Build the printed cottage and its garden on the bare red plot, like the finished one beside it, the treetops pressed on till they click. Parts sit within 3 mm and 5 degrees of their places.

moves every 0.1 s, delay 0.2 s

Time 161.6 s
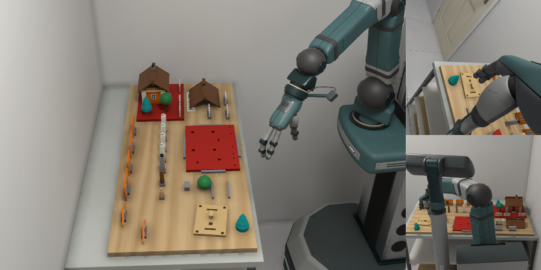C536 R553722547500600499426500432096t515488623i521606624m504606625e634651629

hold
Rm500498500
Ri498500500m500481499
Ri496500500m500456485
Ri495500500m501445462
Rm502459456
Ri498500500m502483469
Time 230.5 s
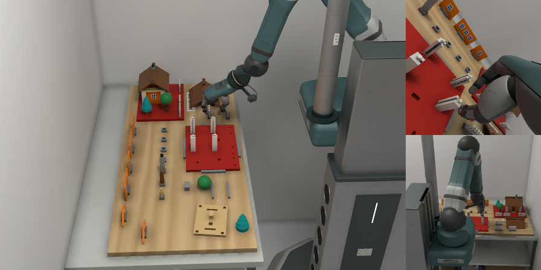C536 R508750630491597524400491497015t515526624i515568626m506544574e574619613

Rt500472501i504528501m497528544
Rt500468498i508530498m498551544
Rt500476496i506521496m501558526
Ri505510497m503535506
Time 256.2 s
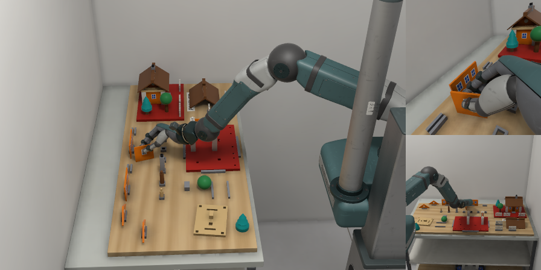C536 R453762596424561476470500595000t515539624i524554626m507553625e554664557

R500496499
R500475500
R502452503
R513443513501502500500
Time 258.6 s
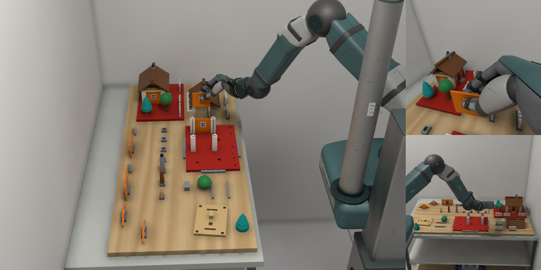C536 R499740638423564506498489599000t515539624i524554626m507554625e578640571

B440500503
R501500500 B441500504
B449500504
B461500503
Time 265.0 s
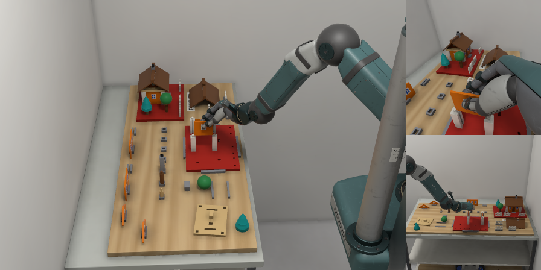C536 R501745605426567502501498600000t515539624i524554625m507554625e578642537

R500502500
R500500500
hold
hold
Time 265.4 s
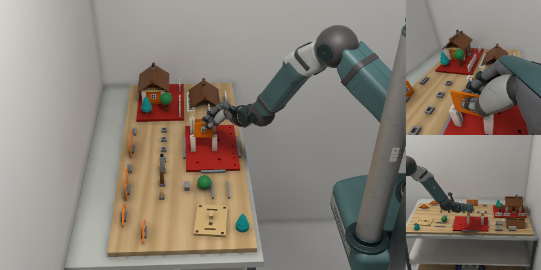C536 R501747605426567502501498600000t515538624i524554625m506554626e578643537

R500508500
R500517500
R500526500
R500528500
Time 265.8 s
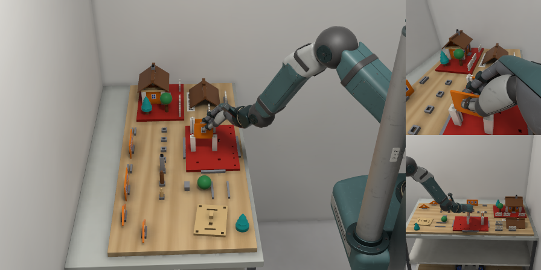C536 R501749605426567502501498600000t515538624i524554625m506553626e578644538

R501523500500500500500
R501516500
R501507500
hold
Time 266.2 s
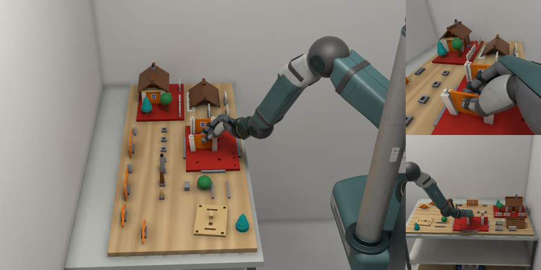C536 R501758605426568502501498600000t515538624i524554625m506553626e575651540

R500500500
hold
Rt500504499i499498499m500498499
Rt500501500i500499500m500499500
R500499500t500499500i500501500m500501500
Rt500497500i500503500m500503500
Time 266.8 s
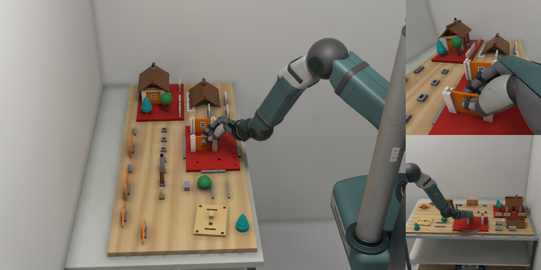C536 R501760605426567502501498600001t515538624i524554625m506554626e575653541

R500498500t500495500i500506500m500505500
Rt500488500i500513500m500513500
R500495500t500491500i500511500
R500479500i500507500
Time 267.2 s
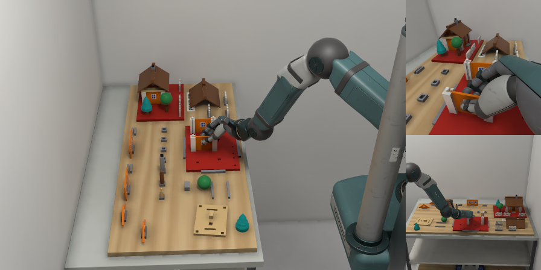C536 R501759605426568502501498600009t515534625i524558625m506558626e575653541

R500463497500499499500
R497463478503493494500
R494475457506486488500m500500499
R491488442509480484500
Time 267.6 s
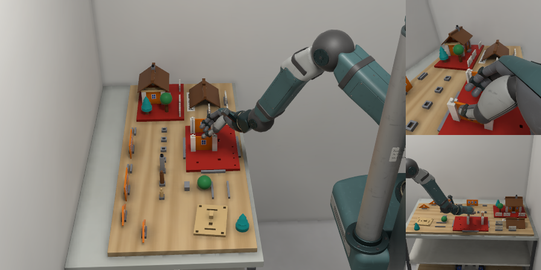C536 R501749604427568501499497600026t515526625i524567626m506568626e576646539

R490495436510477482500
R489499433510475482500
R489499432510474483500
R489499431511473484500
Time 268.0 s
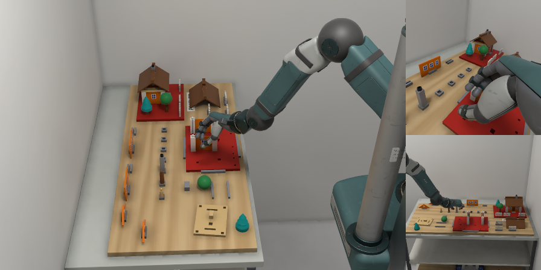C536 R499745581445583493470488595026t515526625i524567626m506568625e577635528

R489499431511472484500
R489500431511472485500
R489500431512471486500
R489500431512470487500
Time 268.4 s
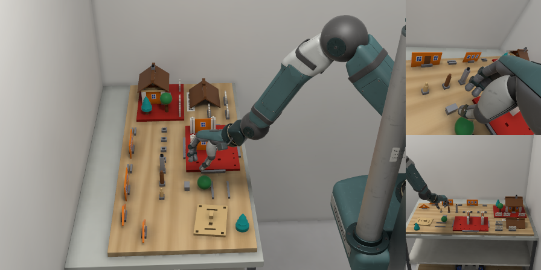C536 R496745557466593491439485578026t515526625i524567626m506568625e575628517

R489499431512470488500
R490500432512470488500
R490500433512469489500
R491500433512469490500
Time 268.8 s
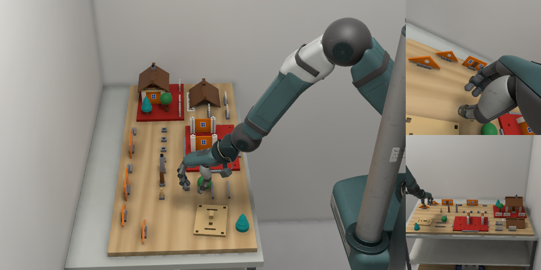C536 R493745528488599499409489540026t515526625i524567626m506568625e574624505

R492500437511471492500
R495500457507481495500
R497500480503492498500
hold
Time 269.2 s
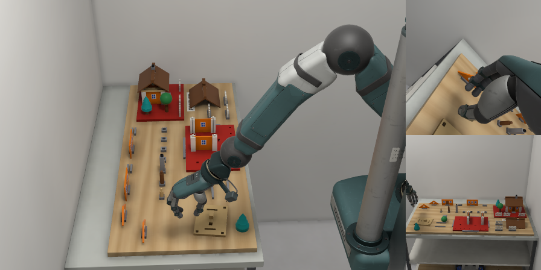C536 R490745504499599513400499499026t515526625i524567626m506568625e572623494

hold
hold
hold
R500500500500500500500
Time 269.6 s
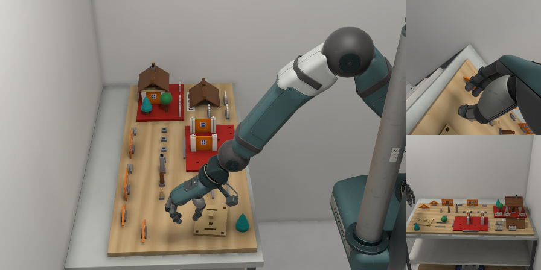C536 R490745502499599514400500496026t515526625i524567626m506568625e572623492

hold
R499500499
hold
R500500500
hold
B503500500
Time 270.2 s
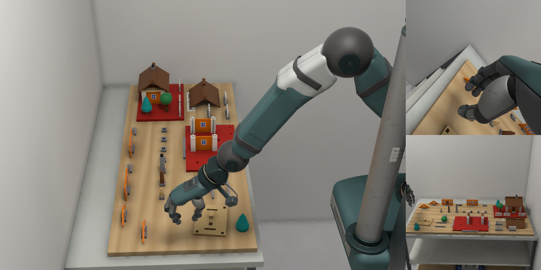C536 R489745502499599514400500496026t515526625i524567626m506568625e572623492

B513500500
B526500500
B540500500
B552500500
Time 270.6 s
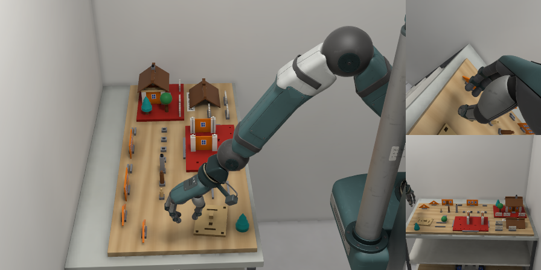C536 R489745503499599514400500496026t515526625i524567626m506568625e572623493

B561500500
B565500500
B566500500
B564500500
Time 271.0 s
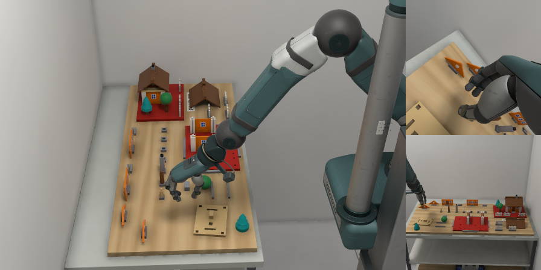C536 R488745526499599514400500496026t515526625i524567626m506568625e571623513

B559500500
B550500500
B539500500
B525500500
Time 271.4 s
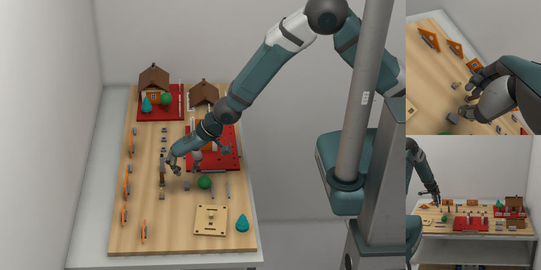C536 R487745552499599514400500496026t515526625i524567626m506568625e570623539

B511500500
hold
hold
hold
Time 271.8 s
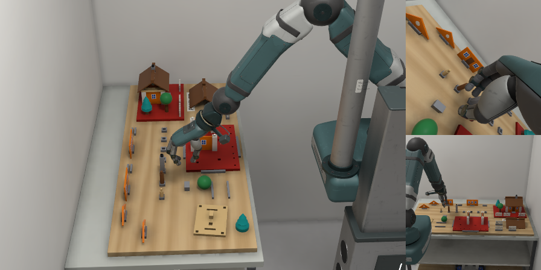C536 R487745561499599514400500496026t515526625i524567626m506568625e569623551

hold
hold
hold
R500528499
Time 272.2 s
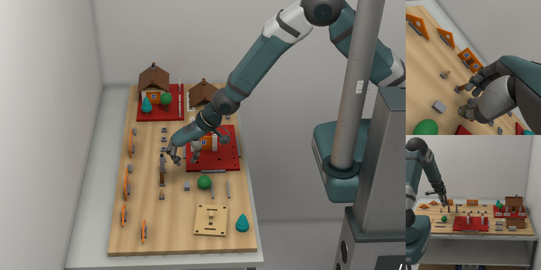C536 R487745560499599514400500496026t515526625i524567626m506568625e569623550

R500554499
R500561498
R500545499
R502524499
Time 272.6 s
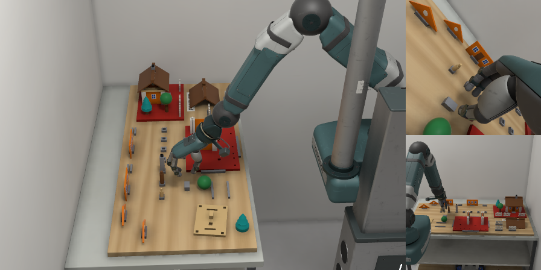C536 R487759560500599514400500496026t515526625i524567626m506568625e563629551

R501509500
hold
hold
hold
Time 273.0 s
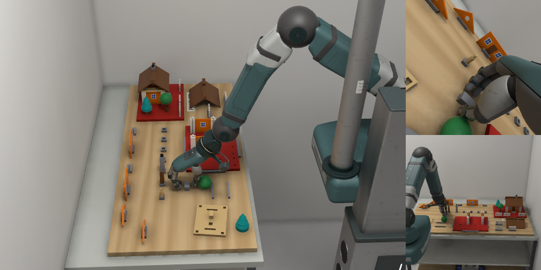C536 R487768560499599514400500495026t515526625i524567626m506568625e557637552

hold
hold
R501499500
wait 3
Rt500506500i500494500m500496500
hold
Rt500506500i500494500m500496500
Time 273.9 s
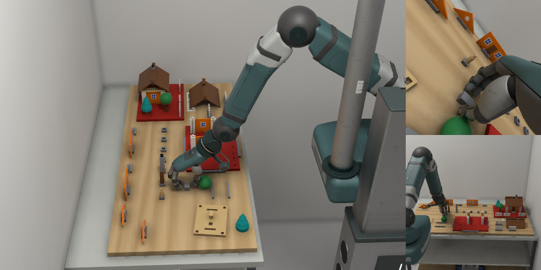C536 R487768560499599514400500495026t515526625i524567626m506568625e557637552

Rt500505500i500494500m500496500
Rt500505500i500494500m500496501
Rt500500499i499499499m500496500
Rt500500499i499500499m500495500
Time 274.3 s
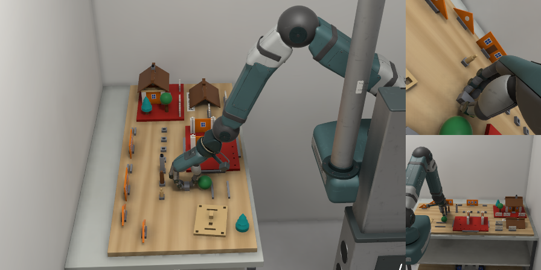C536 R487768560499599514400500495016t515532625i524561626m506563625e557637552

Rt500507498i499495499m500499499
R500500500t501509498
hold
R500495500t501507499m500498499
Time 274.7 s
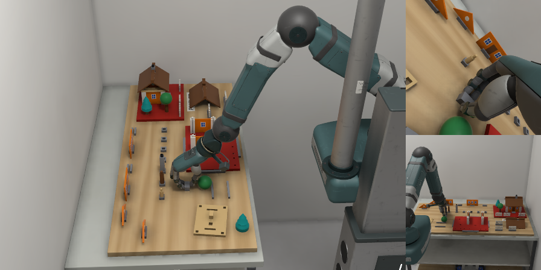C536 R487768560499599514400500495013t515531625i524560626m506560626e557637552

R500486500
R502470500
R505452500
R519451499
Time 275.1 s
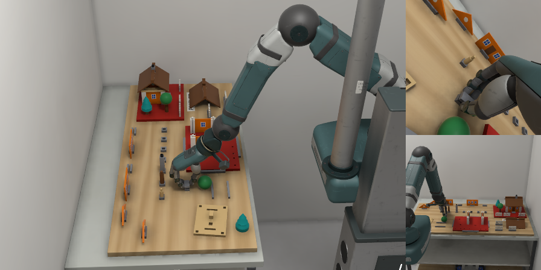C536 R487765560499599514400500496012t515533625i524559626m507561625e558636552

R540468497
R558487496
R564496496
R552499497500501500500
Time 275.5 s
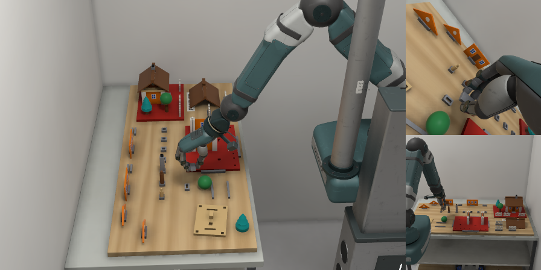C536 R495749559499599514400499496012t515533625i524559626m507561625e570622550

R528500499
R508501500500500499500
hold
hold
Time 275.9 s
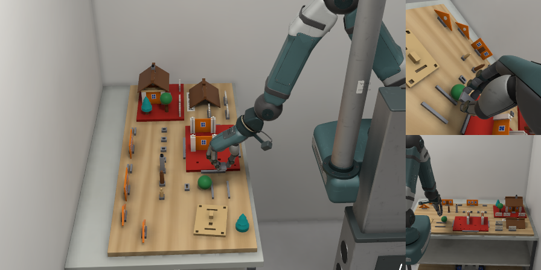C536 R515748558498599514400499497012t515533625i524559626m507561625e579615550

R500500500
hold
B507500500
B518500500
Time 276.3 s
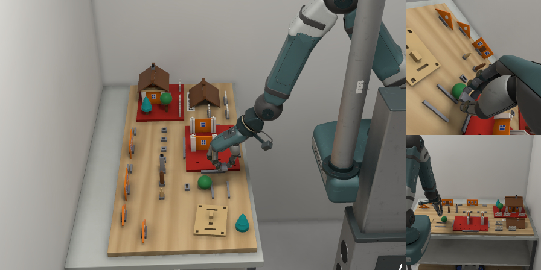C536 R515748558499599514400500496012t515533625i524559626m507561625e579615550

B533500501
B545500501
B555500501
B562500502
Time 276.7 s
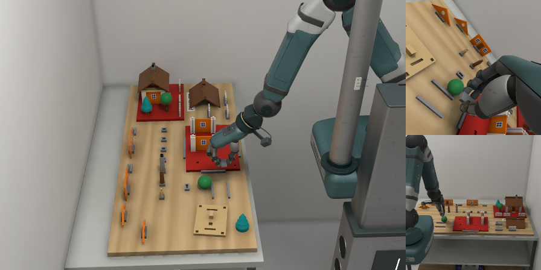C536 R514748564499599515400500496012t515533625i524559626m507561625e579615556

B567500502
B568500502
B566500501
B561500502
